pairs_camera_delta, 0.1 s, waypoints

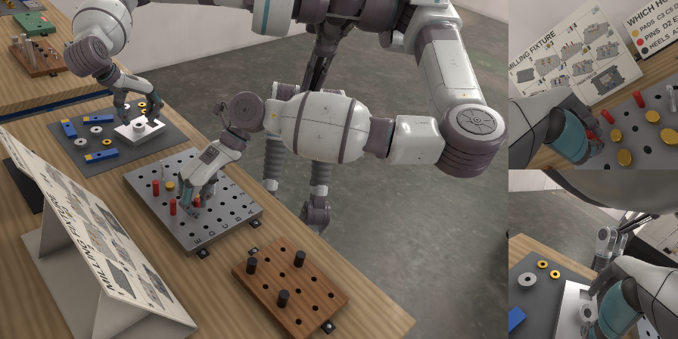R -345 -156 1188, -10 75 65, 84 -29 47, 48, tips 21 24 153, 34 92 155, 9 92 154. L -135 81 950, -14 79 60, 69 -36 63, 4, tips 22 -45 153, 34 -68 155, 9 -71 155. Camera 755, 12 -76 -64

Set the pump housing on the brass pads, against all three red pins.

R: position x=+0 y=+0 z=+0 rotation rx=-0.2 ry=+0.5 rz=+0.3 grip=+1 thumb thumb_x=+0 thumb_y=+0 thumb_z=+0 index index_x=+0 index_y=+0 index_z=+0 middle middle_x=+0 middle_y=-1 middle_z=+0 | L: position x=-1 y=+5 z=+4 rotation rx=+0.2 ry=-0.2 rz=+0.0 grip=-4 thumb thumb_x=+1 thumb_y=-10 thumb_z=-3 index index_x=-1 index_y=+5 index_z=-2 middle middle_x=+0 middle_y=+6 middle_z=-2
